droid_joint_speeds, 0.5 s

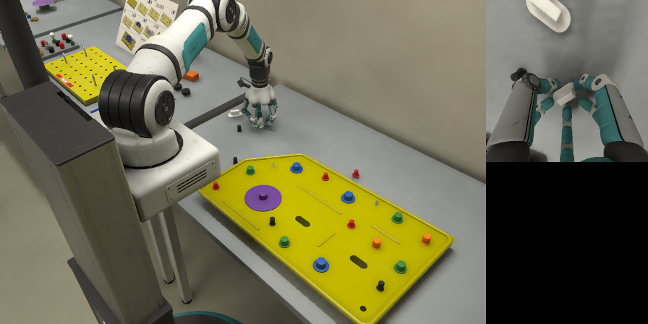R joints -27 75 62 0 43 77, 646 299 -19, -1 0 -100, 64 -77 0, 45, tips 0 -31 147, 29 -9 146, 18 25 146, -18 25 147, -30 -10 146. Torso joints 875. Base. Camera -239 -686 885, 48 60 -64, 75 -66 -6

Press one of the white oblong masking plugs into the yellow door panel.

[0.00, 0.01, -0.01, 0.00, 0.00, 0.00, 0.81, 0.000, 0.016, 0.000, -0.010, 0.003, 0.001, -0.009, -0.011, 0.000, 0.011, -0.015, -0.002, 0.011, 0.005, 0.000, 0.000, 0.000, 0.000, 0.000]
